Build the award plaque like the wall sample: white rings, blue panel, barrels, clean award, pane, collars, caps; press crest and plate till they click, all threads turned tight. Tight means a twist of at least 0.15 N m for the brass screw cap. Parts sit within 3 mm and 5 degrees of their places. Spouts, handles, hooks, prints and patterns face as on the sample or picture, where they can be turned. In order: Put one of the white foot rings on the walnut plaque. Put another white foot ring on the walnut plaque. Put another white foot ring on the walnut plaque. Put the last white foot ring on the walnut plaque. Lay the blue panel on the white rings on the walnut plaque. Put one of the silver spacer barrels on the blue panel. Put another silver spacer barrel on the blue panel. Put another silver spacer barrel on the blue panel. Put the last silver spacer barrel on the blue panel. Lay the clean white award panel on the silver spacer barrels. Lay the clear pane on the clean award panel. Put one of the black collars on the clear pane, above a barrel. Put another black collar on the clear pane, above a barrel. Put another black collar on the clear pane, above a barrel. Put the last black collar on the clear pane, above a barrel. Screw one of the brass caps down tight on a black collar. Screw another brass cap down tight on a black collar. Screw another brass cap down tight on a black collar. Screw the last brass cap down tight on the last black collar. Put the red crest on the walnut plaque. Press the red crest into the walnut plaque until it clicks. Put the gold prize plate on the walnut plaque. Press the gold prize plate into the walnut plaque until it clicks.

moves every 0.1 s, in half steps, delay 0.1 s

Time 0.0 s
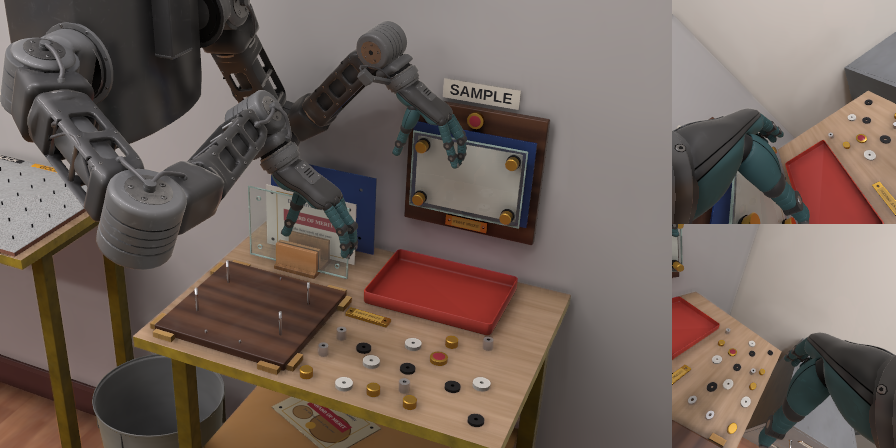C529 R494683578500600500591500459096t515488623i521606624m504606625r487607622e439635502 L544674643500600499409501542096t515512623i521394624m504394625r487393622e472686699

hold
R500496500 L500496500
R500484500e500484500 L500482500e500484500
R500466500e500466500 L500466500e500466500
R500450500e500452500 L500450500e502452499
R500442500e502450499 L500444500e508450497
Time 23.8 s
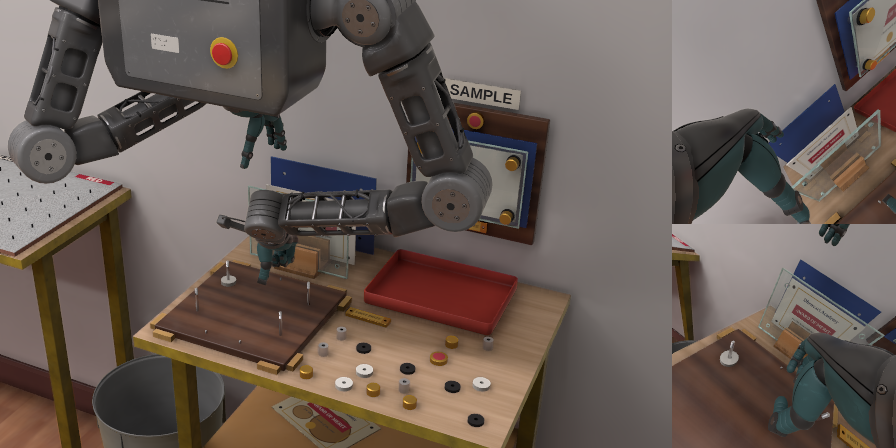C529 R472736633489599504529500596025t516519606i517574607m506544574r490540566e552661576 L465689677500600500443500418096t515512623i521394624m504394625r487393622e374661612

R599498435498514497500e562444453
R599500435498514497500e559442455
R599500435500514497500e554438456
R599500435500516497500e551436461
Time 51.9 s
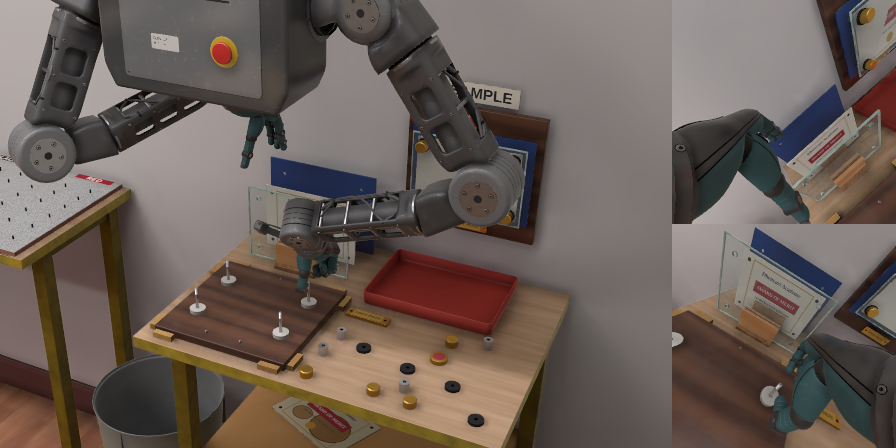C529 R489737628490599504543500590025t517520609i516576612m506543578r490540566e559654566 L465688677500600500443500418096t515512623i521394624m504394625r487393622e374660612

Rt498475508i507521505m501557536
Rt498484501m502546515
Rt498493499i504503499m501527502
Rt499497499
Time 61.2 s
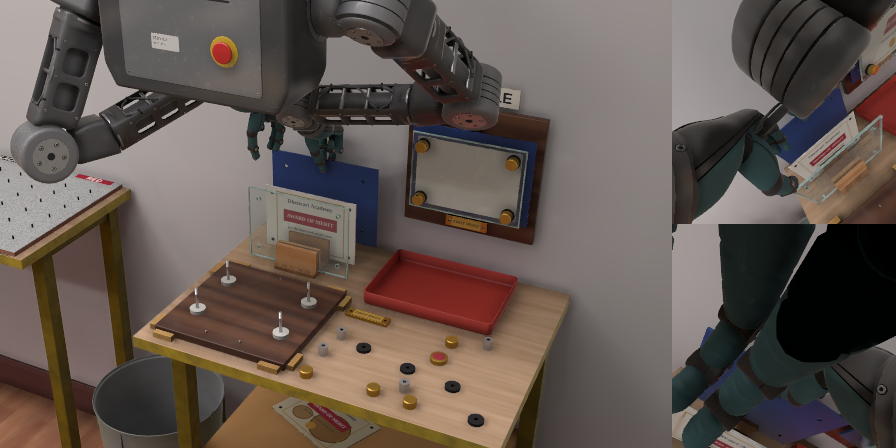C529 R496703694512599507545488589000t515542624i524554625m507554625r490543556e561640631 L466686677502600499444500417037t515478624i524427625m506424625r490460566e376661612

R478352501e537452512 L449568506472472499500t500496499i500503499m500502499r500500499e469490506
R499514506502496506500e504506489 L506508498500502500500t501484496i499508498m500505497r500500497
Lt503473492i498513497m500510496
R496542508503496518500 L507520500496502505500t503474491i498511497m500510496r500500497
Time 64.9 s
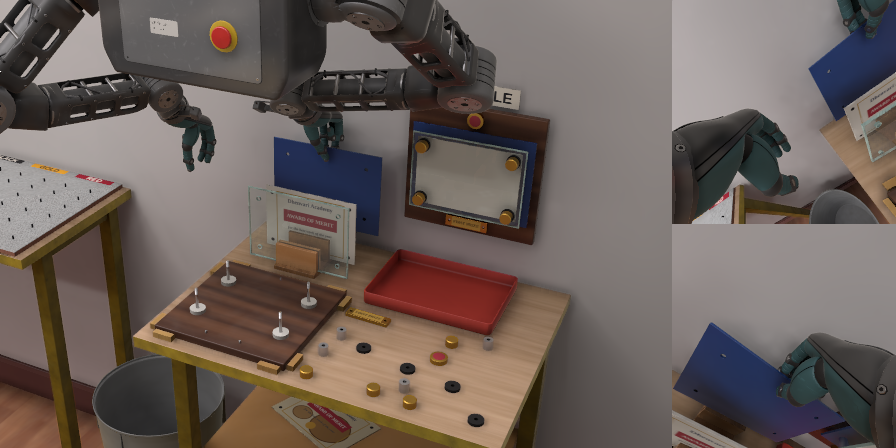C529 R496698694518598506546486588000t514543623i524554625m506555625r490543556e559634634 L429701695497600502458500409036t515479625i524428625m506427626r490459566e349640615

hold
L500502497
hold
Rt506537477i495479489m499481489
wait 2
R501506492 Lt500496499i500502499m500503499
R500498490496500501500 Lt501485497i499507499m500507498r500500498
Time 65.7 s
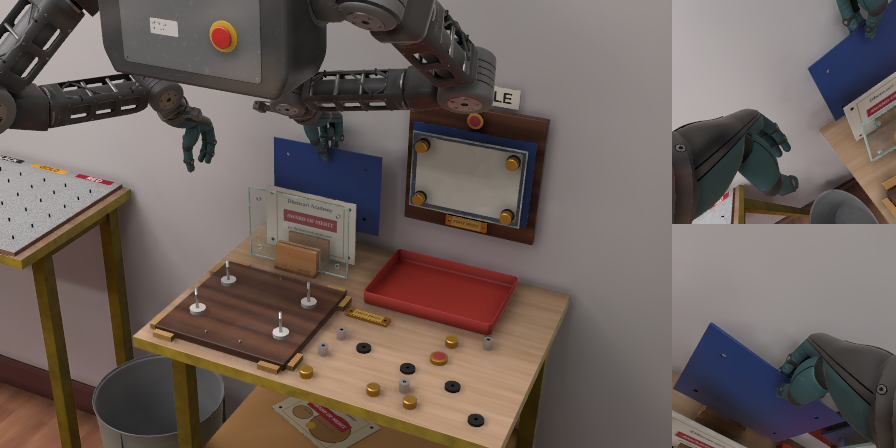C529 R496698694518598506546486588000t514543623i523554625m506556625r490543556e559634634 L429702695497600502458500409036t515479624i524428625m506428626r490459566e349640615

R498482491490498503500 Lt500494499i499503500m500503499r500500499
R496462495485496507500 L502500499499500498500t501486497i499507499m500507498r500500498
R496436498482494509500 L501502494490498497500t499506502i500498501m500498501r500500501
R495420496482494509500e518468514 L501506489482494496500
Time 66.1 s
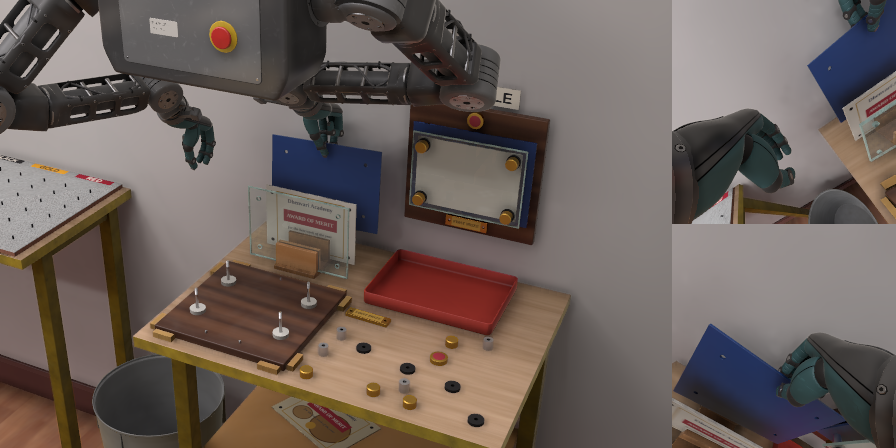C529 R496693692515599499544494589000t514543623i523554625m506555625r490543556e560633634 L429702694498600501458500409016t516466622i523435624m506435624r490459564e349640615

R491400494e513466520 L501510482472492493500i501496501
R490392493494500502500e507468522 L501514479466490491500
R489402486490502507500e504478515 L500514477463488491500
R491424479484506512500e503488508 L501514474463488491500
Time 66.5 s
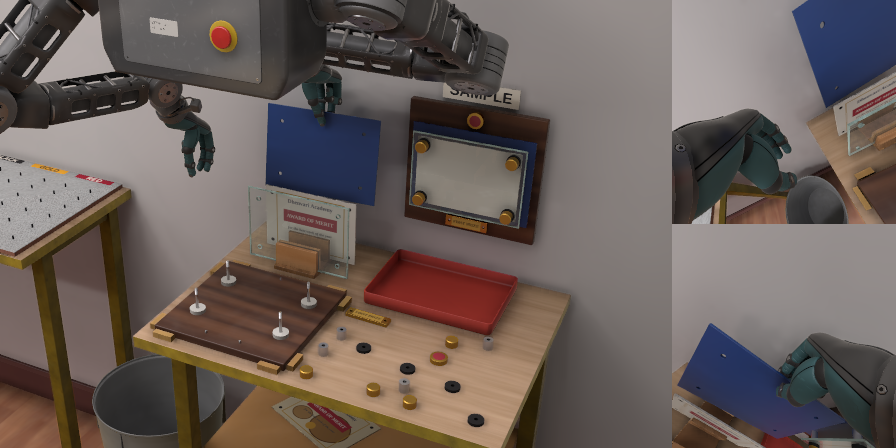C529 R494674691512599492543502590000t514543623i523554625m506555625r490543556e563627637 L430704690503598481462484409029t514475625i524431626m506431625r490459566e349641618

R493454470476510518500e503502498 L502516473463488491500
R493476468471512522500e508498497 L501516474461488492500
R492492466468512524500e512490496 L501516474461488492500
R493500468470512523500e518484497 L501516474463488491500
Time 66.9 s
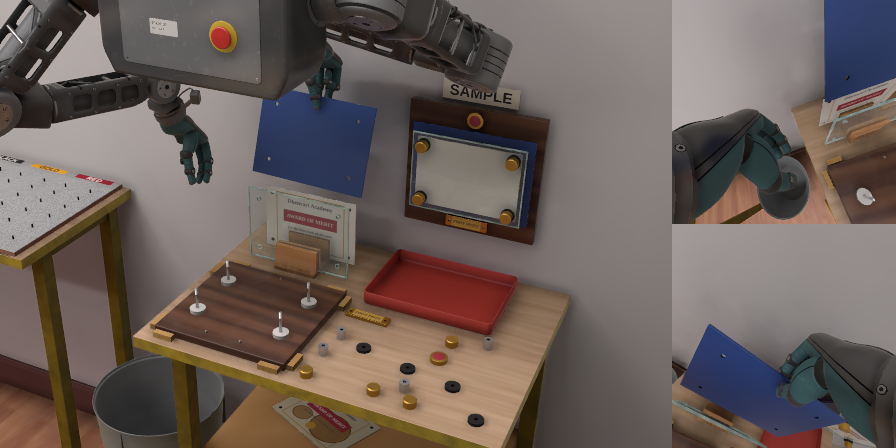C529 R492666684498597475547523585000t514543623i523554625m506555625r490543556e564626637 L430707683512589457468462413030t514475625i524431626m506431625r490459566e349642621

R492510466470512523500e521480494 L499518473463488491500
R490518464471512525500e522480493 L501518474463488491500
R489524463469512526500m498482491e519494483 L502518473461488492500
R488532461469512526500e512516473 L501520472461488492500
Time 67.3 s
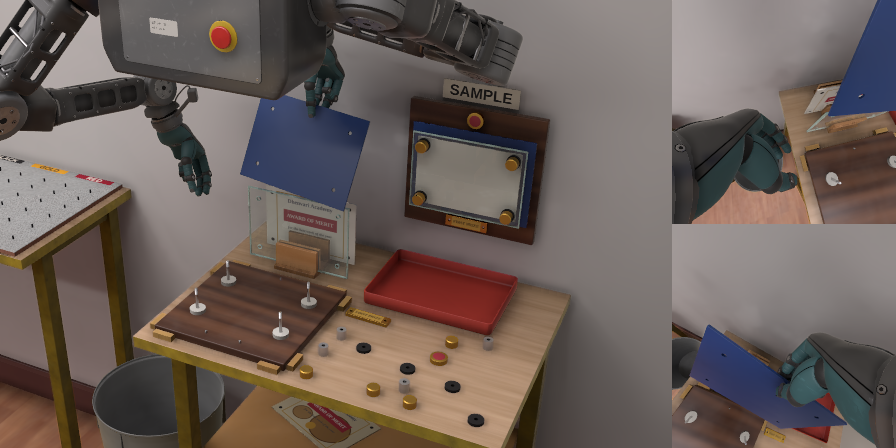C529 R490668676480588457548547574000t514542623i523554625m507555625r490543556e567622636 L431709677522574437471443423030t514475625i524431626m506431625r490459566e351644623

R486540458468512524500t505538476 L499518473463488491500
R486548455468512524500 L499520473463488491500
R485554454469512526500 L501520472463490491500
R484560449471512525500 L503520470463490491500
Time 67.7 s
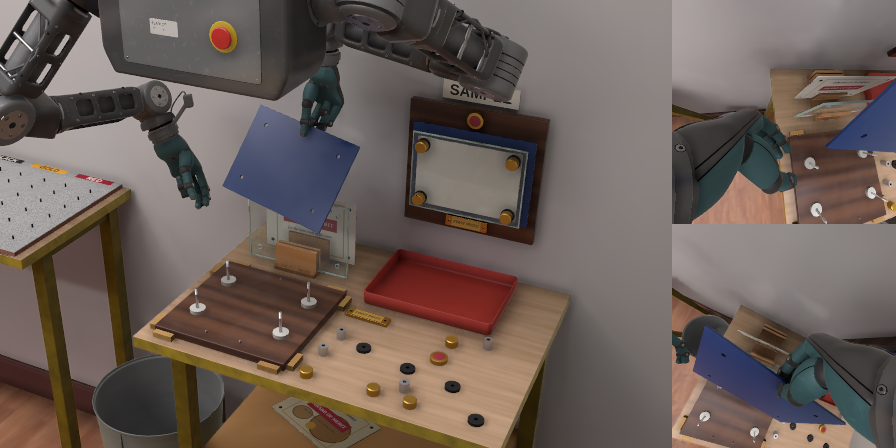C529 R486676667462572442544569558000t515542623i523554625m508555625r490543556e569627630 L431712671531554422473426438030t514475625i524431626m506431625r490459566e353647624

R482568446471510525500 L501518469463488491500
R479574443471510525500 L499520468461488492500
R477580437469512526500 L500520470461488492500
R475582431468512524500 L503520470463488491500
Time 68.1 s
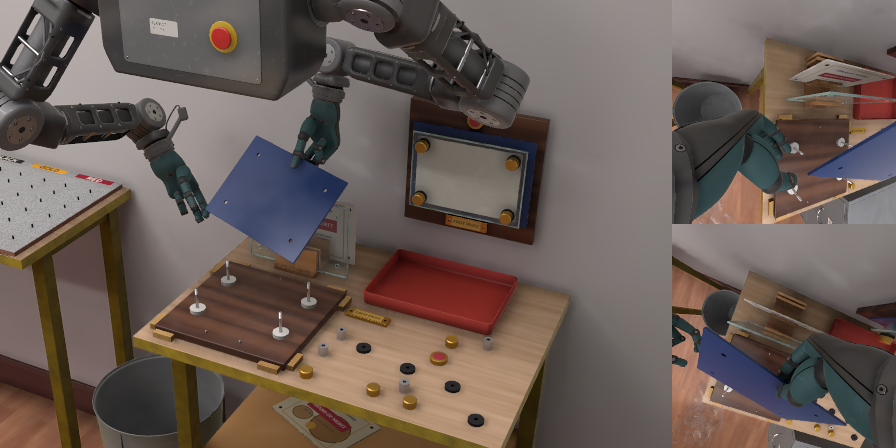C529 R481689655447552433534586539000t515542624i523554625m508555625r490543556e569635620 L432715664540529413471414458030t514475625i524431626m506431625r490459566e357649624

R476586425470512523500 L501520469463488491500
R473586425473510523500 L500520467463488491500
R472584423474510522500 L500520467463488491500
R474578427476510518500 L500520467463490491500
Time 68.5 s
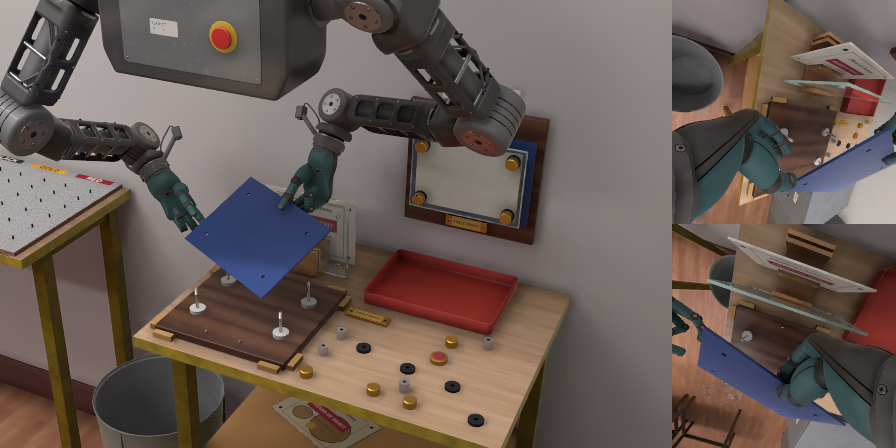C529 R476705641435528429522596518000t515541624i523554625m508555625r490543556e566643609 L433718658549503413468408479030t514475625i524431626m506431625r490459566e361652624

R479560440481508515500 L501516472467490493500
R486540463487506510500 L501512479476492495500
R493518485t505540476i496480490m497484492 L501506489488496497500
hold
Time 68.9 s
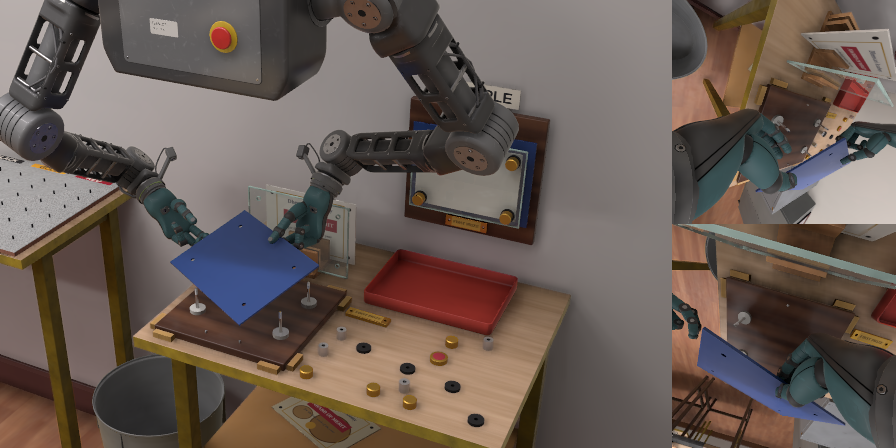C529 R472716630430514430514599506000t515541624i523554625m508555625r490543556e562648602 L433720653554483417464407496030t514475625i524431626m506431625r490459566e365654624

hold
R500498500500500503500
hold
hold
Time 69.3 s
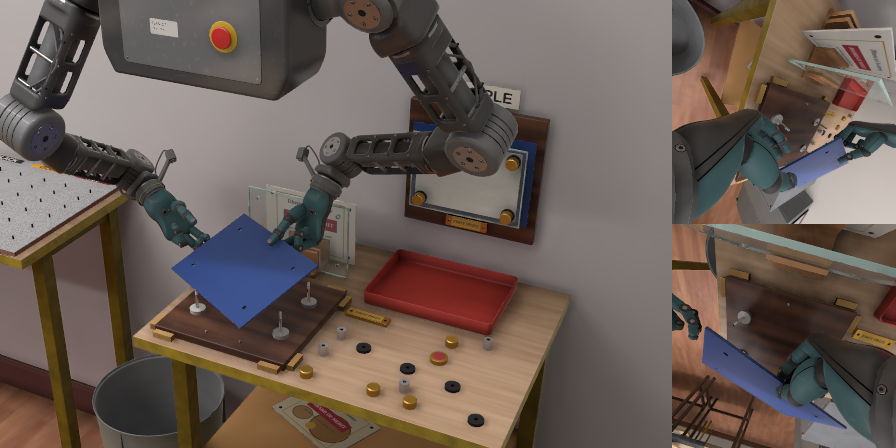C529 R472716630430514430514599506000t514541624i523554625m506554625r490543556e562648602 L433720653554482418463407496030t514475625i524431626m506431625r490459566e365654624

hold
Rt505540475
hold
L498502501
hold
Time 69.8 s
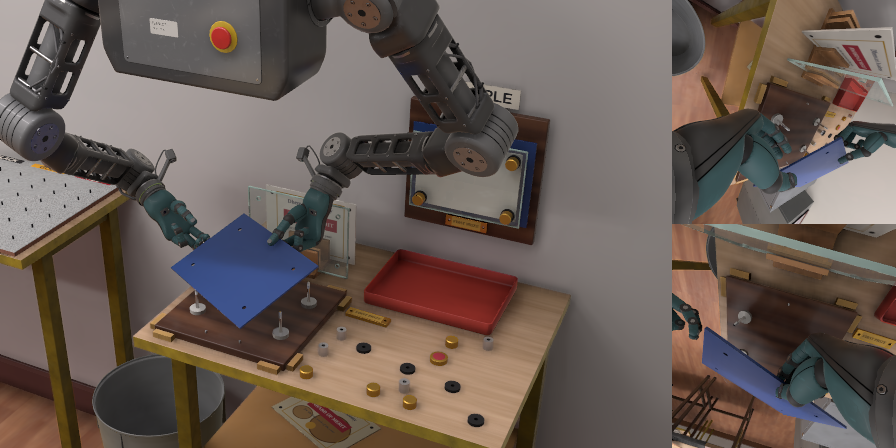C529 R472716630430514430514599506000t514541624i523554625m506555625r490543556e562648601 L433720653554482417463407496030t514475625i524431626m506431625r490459566e365654624

hold
hold
L507502492502500499500t501495500i500506500m500505500
L513506485503498498500
L520510477504498495500m500505500
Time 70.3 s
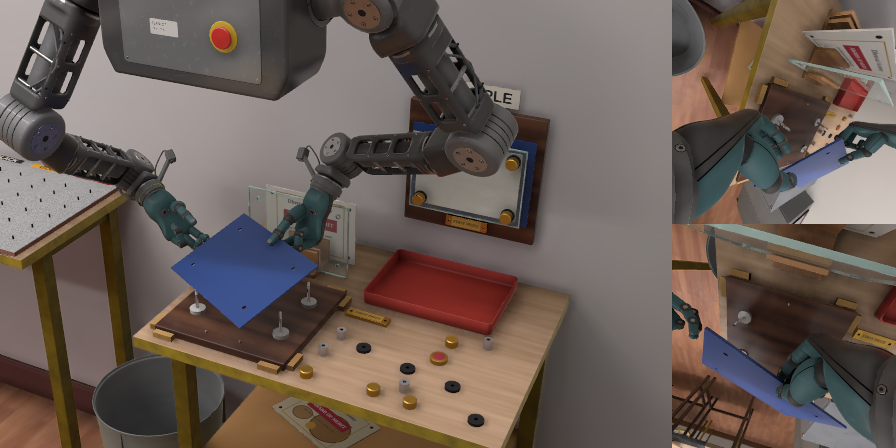C529 R472716630430514430514599506000t514541624i523554625m506554625r490543556e562648601 L433721653554482417463407496027t515474625i524432626m506432625r490459566e365654624

L521510474505498494500t500495499i499503499m500501500
L522508473t500499500i500501500m500501500
L522504473503500498500
L521502474502500499500
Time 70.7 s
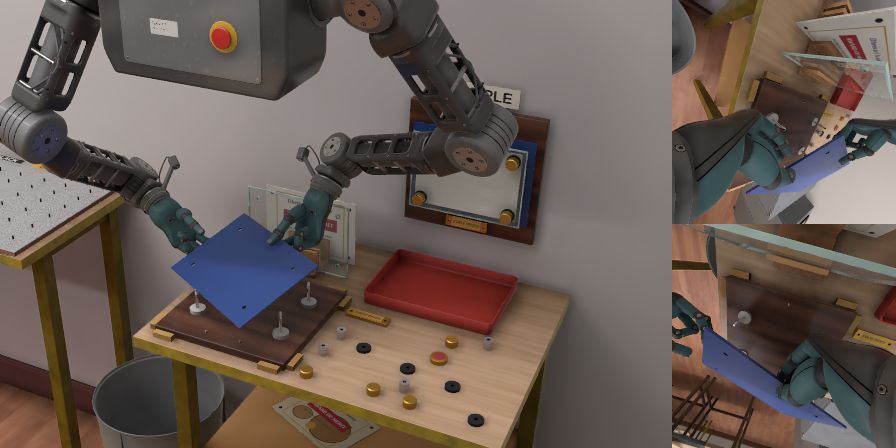C529 R472716630430514430514599506000t514541624i523554625m506555625r490543556e562648601 L437723648554483418460409493017t515468624i523437625m506436625r490459566e367654621

Rt504541474 L519502475t500495500i500506500m500505500
L514500479
L509500488t500494500i500506500m500505500
L505500494t500495500i500506500m500505500
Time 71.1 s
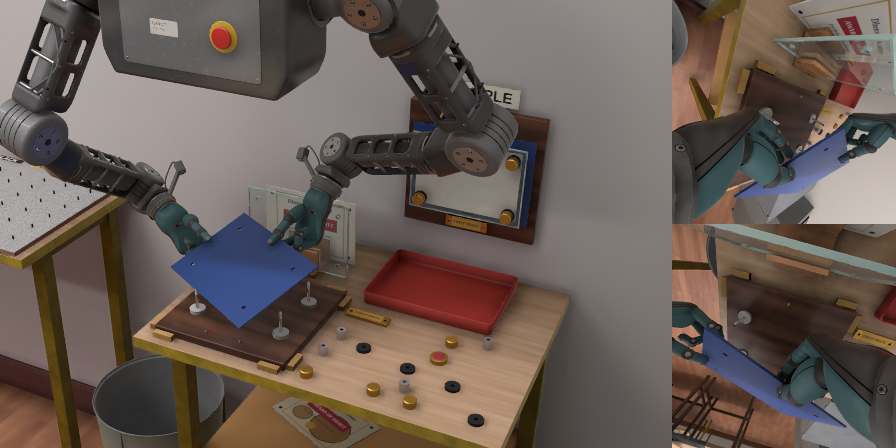C529 R472716630430514430514599506000t514541624i523554625m506555625r490543556e562648601 L441723643554483418460409492010t515466625i524441626m506440625r490459566e368654618

L504500495t500495500i500506500m500505500
Lt500494500i500505500m500505500
Lt500499499i500502499m500505500
Lt502482493i497509496m499506496r500500499
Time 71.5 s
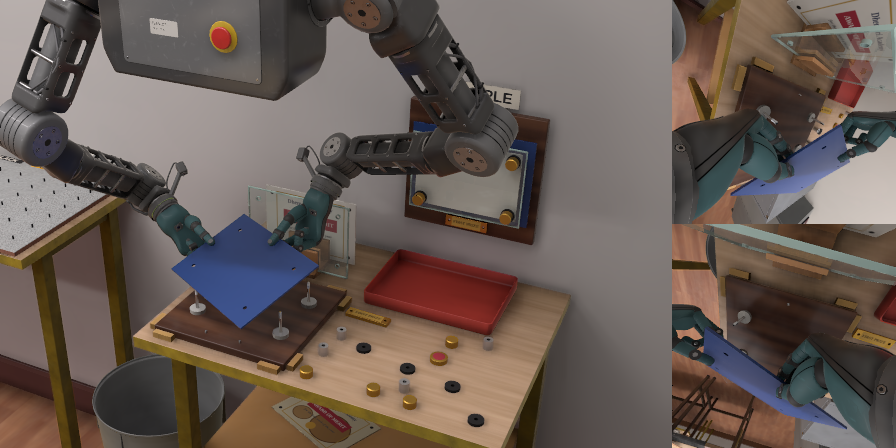C529 R472716630430514430514599506000t514541624i523554625m506555625r490543556e562648601 L442723642554483418460409492002t515463625i524446627m506445626r490459566e368654617

Rm499485493 Lt504467484i495516492m499512492r500500497
Lt507455473i494520489m499516489
Rt502523490i499489496m501492497 Lt507456474r500500497
R503500500t501500500i501500500m504499499 Li496522488r500500497
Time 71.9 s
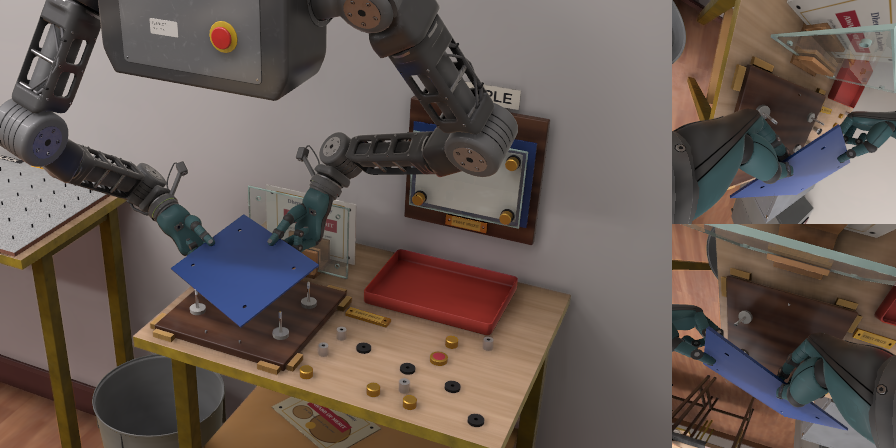C529 R472716630430514430514599506000t513541624i522554625m501555625r490543556e562648601 L442723642554483418460409492000t514461625i522449626m506449624r490459563e369654617

Rt500498500i500502500m503502500
Rt500497500i500504500m501504500 Li494521489r500500497
Rt500492500i500508500m501508500r500499502
Rt501492500i500508499m501508499r500499505 Lm500517490r500499497
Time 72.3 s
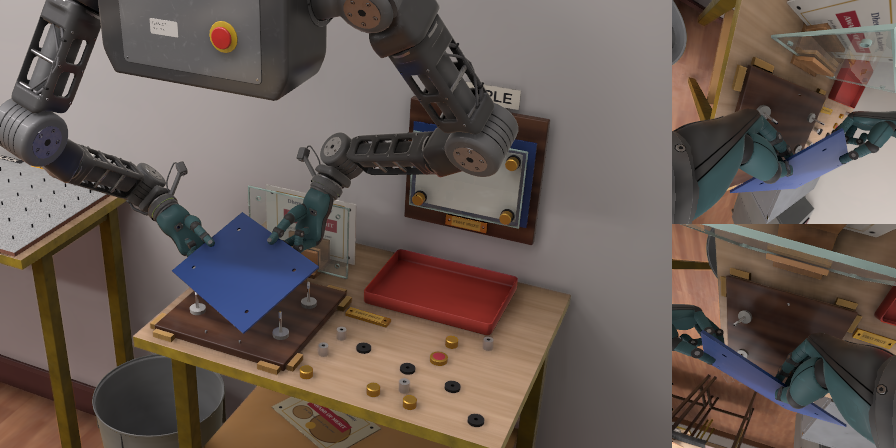C529 R472716630430513430513599506004t514538624i523557626m505558626r490543556e562648601 L442723642554484418460409492000t514461624i523449626m505447624r490459560e368654617

Ri500507499m501506499r500499505
Ri500503500m502503499r500499505
Ri500499500r500499504 Lm499517491r500499499
Rm501499500r500498504
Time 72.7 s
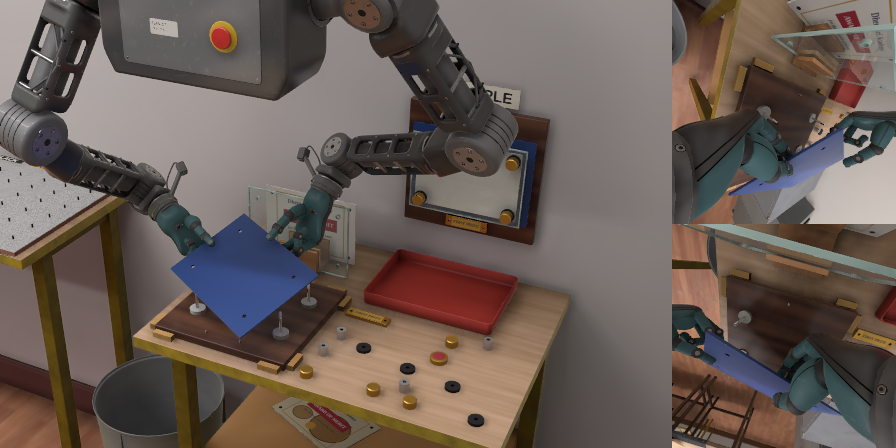C529 R472716630430513430513599505021t515531624i523566625m506567625r490542562e562648601 L442723642554484417460409491000t514461624i523448626m505448624r490458557e368654617

R505500506i500498500m499497500
R514498515
R527496522500504497500
R538494524500510497500
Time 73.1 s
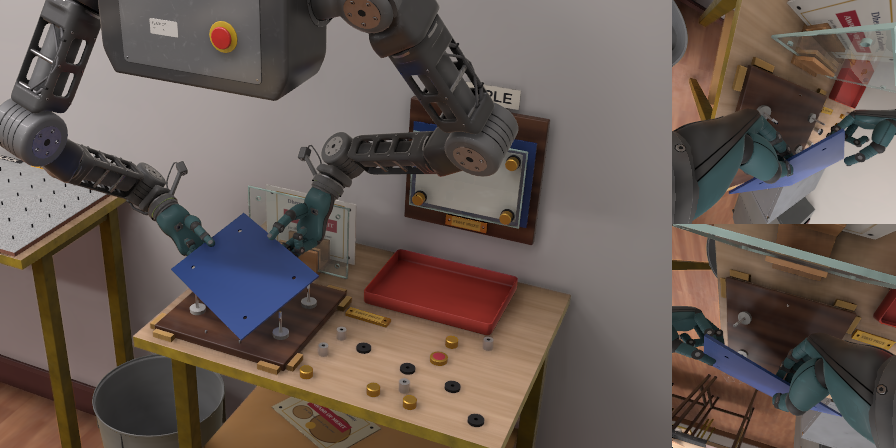C529 R473715631430513430513599505019t515530624i523564625m506565625r490540566e562648602 L442723642554484417460409491000t514461624i523448626m507447624r490458556e368654617

R544494514502520496500 L499500498497496500500
R544498502502530493500 L498500497492492503500
R544500494502536493500 L494502492488484507500
R545502493502540493500 L491502492486478511500
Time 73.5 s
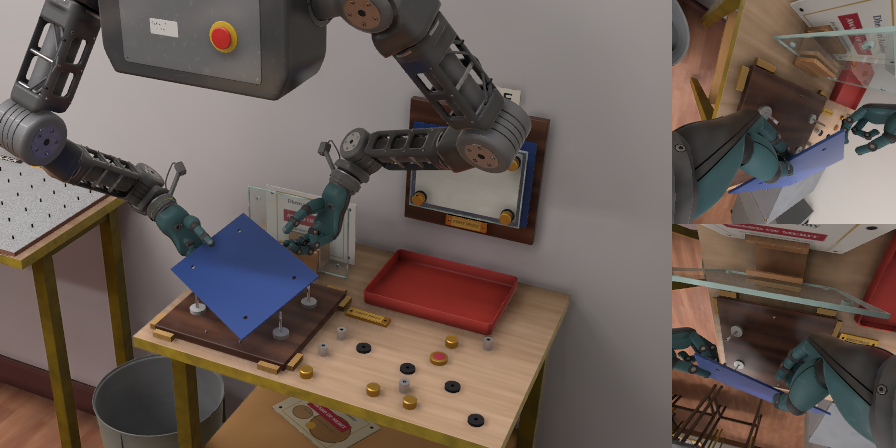C529 R480715635422516439517598505018t515530624i523564625m506564625r490540566e567645597 L442723642556484419462408492000t514461624i523448626m507447624r490458556e368653616

R549504495502540493500 L489504489484474512500
R550506492504540492500 L489504489483472513500
R550508490504540492500 L490504487483472513500
R549510488504540492500 L489502489483472513500
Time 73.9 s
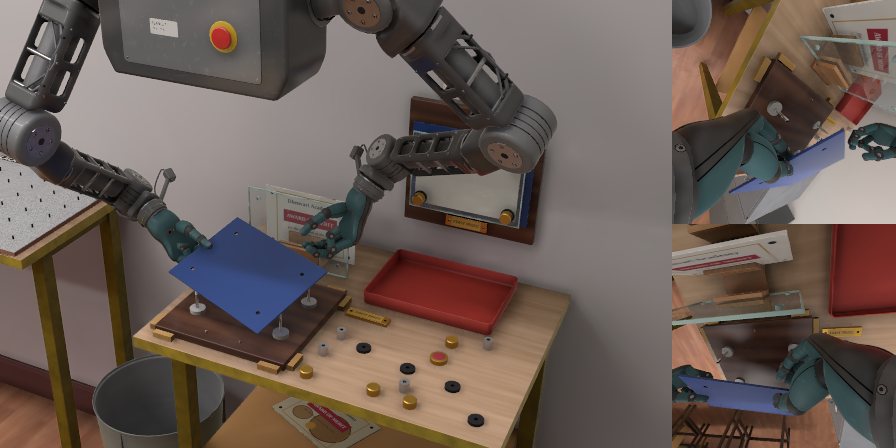C529 R489716634410521463523597501018t515530624i523564625m506564625r490540566e574639585 L440724641571482431471404495000t514461624i523448626m507447624r490458556e368651609

R545514483501540492500 L489502489483472513500e483478475
R540518477502540493500 L489502489483474513500e479476479
R531520469502538493500 L487502490484476512500e487478480
R524524459504538492500 L493502490486480508500e499484476
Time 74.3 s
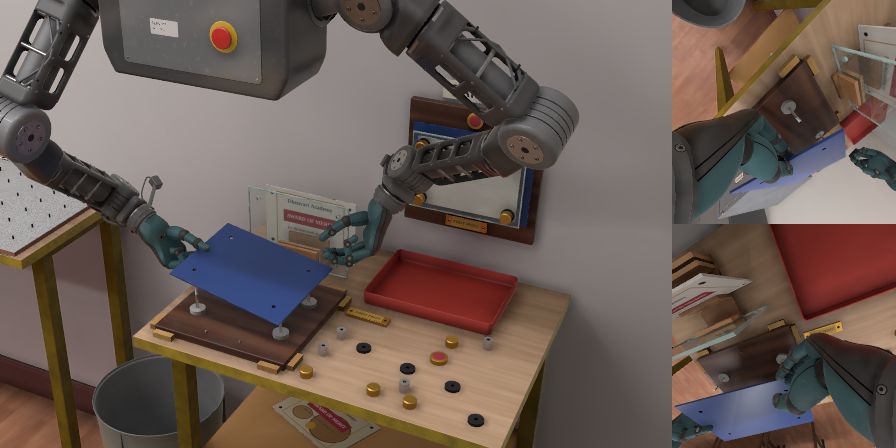C529 R498718632404527490528596496018t515530624i523564625m506564625r490540566e579632573 L439725639584484448482402502000t514461624i523448626m507447624r490458556e365646603

R517528449503540490500 L495500494491486504500
R505534438501540492500 L499500498
R493536428502540493500
R481540416504538492500
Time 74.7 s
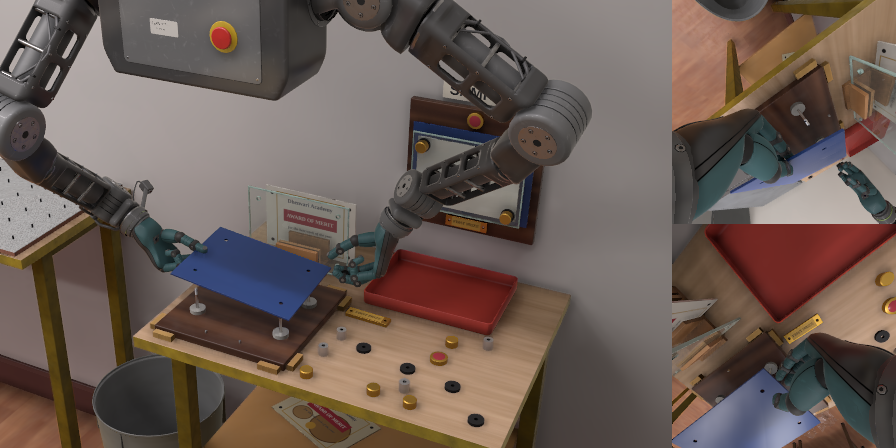C529 R502724624407533516531594490018t515530624i523564625m506564625r490540566e580626563 L438725638590486458487401506000t514461624i523448626m507447624r490458556e365643600

R476536420502532493500
R477526437502524496500
R487516467500514497500
R496508485
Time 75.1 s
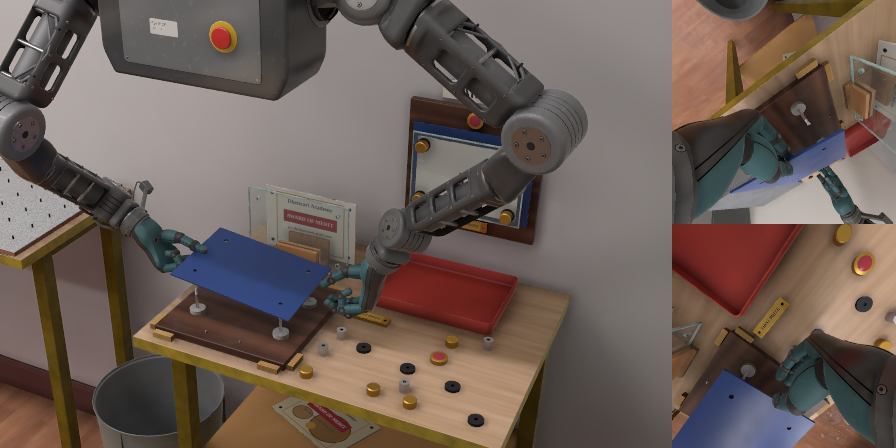C529 R498731610414536537532593484018t515530624i523564625m506564625r490540566e575625552 L438726638590486458487401506000t514461624i523448626m507447624r490458556e365644600

R500502497
R500500500500500500500
Lt508457474r499499499
hold
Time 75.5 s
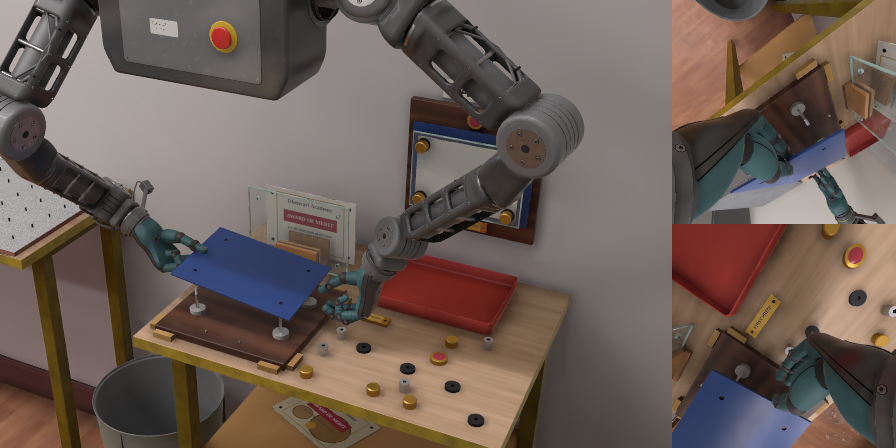C529 R498732608415536539532593483018t515530624i523564625m506564625r490540566e573625550 L438726638590486458487401506000t514461624i523448626m507447624r490458556e365644600

hold
hold
L502496499
hold
hold
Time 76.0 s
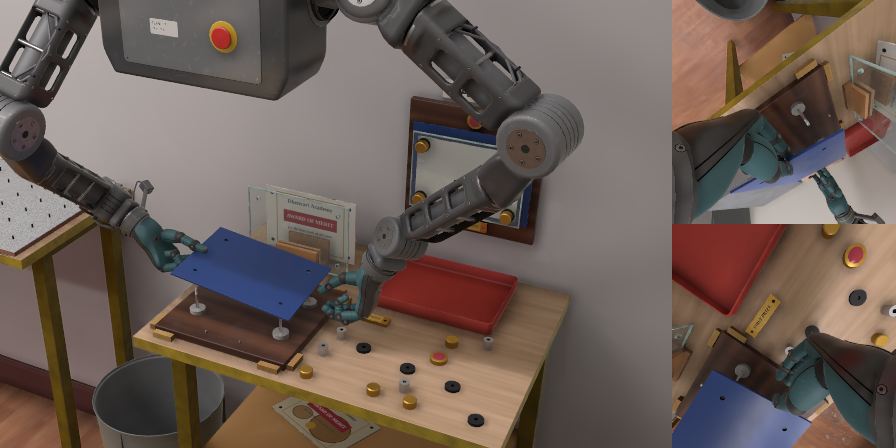C529 R498732608415536539532593483018t515530624i523564625m506564625r490540566e573625550 L438725638590486458487401506000t514461624i523448626m507447624r489457556e365644600

hold
R490506507506500501500
R483510513510500500500
R471512517511500501500
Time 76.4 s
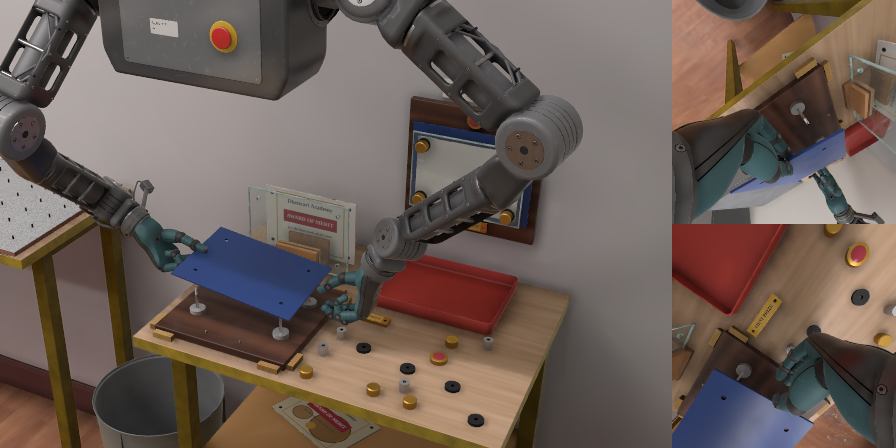C529 R497733609415535540532594485018t515530624i523564625m506564625r490540566e573626550 L438725638590485458487401506000t514461624i523448626m507447624r489457556e365643599

R469508519511500501500
R467504520
R468498517t500504500i500496500m500496500
R474496512
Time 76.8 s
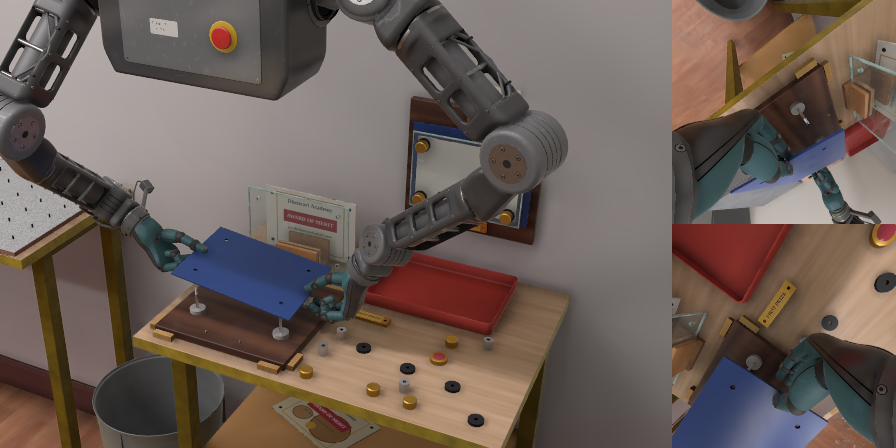C529 R490734612415532542531595491018t515530624i523563625m506564625r490540566e568631548 L438725638590486458487401506000t514461624i523448626m507447624r489457556e365643599

R483496508t500504500i500496500m500496500
R491500504t500504500i500496500m500496500
R492500503t500504500i500496500m500496500
R494500502t500502500i500495500m500496500
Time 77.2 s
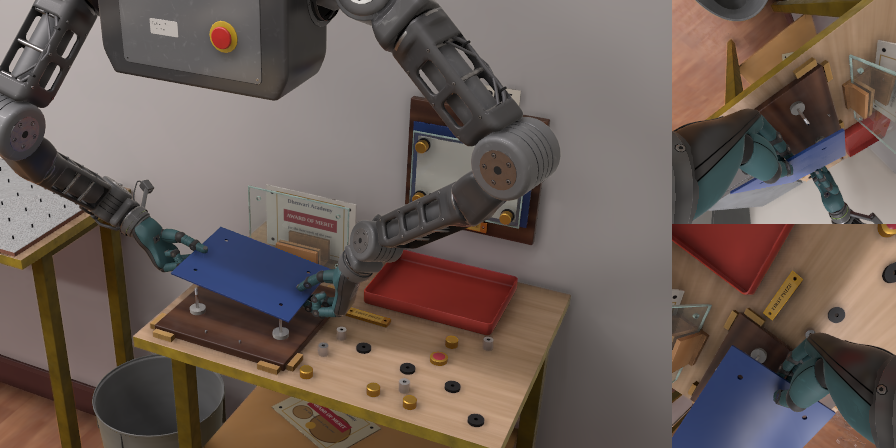C529 R487733614415532542531595491008t515535624i524558625m506558625r490540566e565633547 L438725638590486458487401506000t514461624i523448626m507447624r489457556e365643599

Rt500498500i500495500m500496500
Ri500495500m500496500
Ri500500499m500496500
Rt501503499i500499499m500500499 Lt509456474
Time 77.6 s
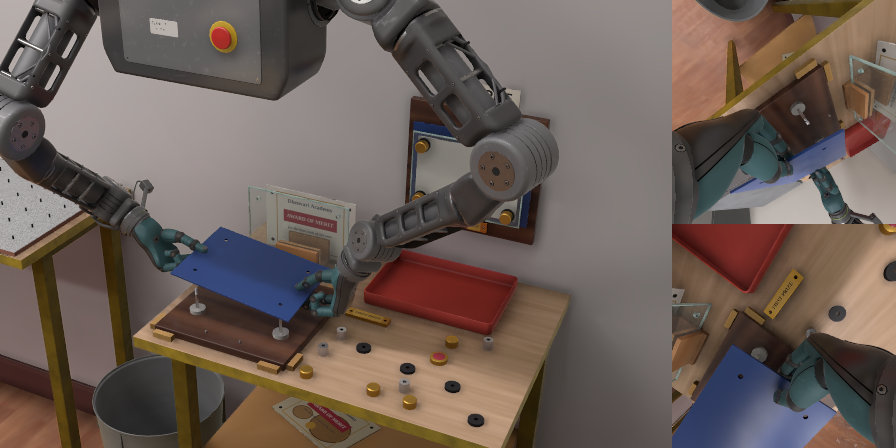C529 R487733614415532542531594491004t515534624i524553626m506553625r490540566e565633547 L438725638590486458487401506000t514461624i523448626m507447624r489457556e365643599

R500500500499500498500t501510498i499497499m500499499r500500499 L501500502500500500500t508462480i496518492m498514493
Rt501514496i498493498m500496498r500500497 L501502502501500504500t507468485i497515494m498511495
R500498500498500497500t501514495i498492497m500494497 L500504500503500510500t506472487i497514494m498510495
R500498500496500495500t501513496i498491497r500500497 L500504500507500515500t505475489i497512494m498508496
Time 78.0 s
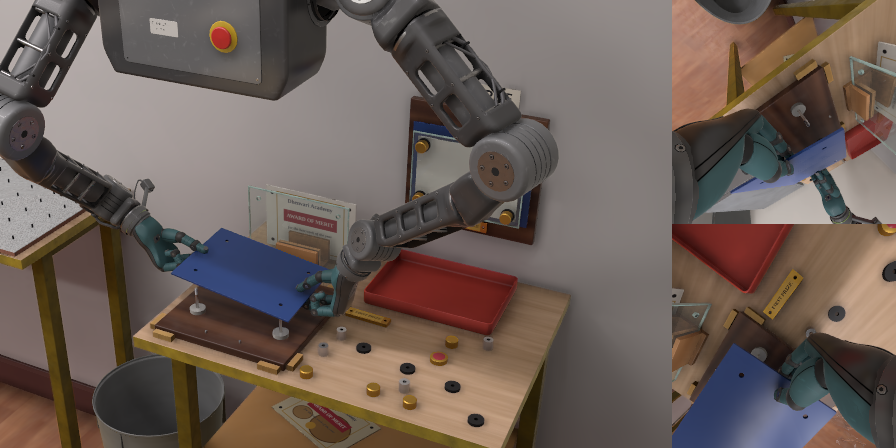C529 R487733614415533541532594490001t515537624i523553625m506554625r490540564e564633547 L438726638590489458490401505000t516461625i526448626m506447625r489457556e365643599

R500498500496500495500m499493497r500500497 L500504500507502520500t504477491i495510496m500506498
R500500500496500495500m499494497 L500506503509502521500t505479492
R500498500495502496500r500501497 L501506502510500523500t504480492i497510496
R499498498494502495500 L501506502510500523500t504482493
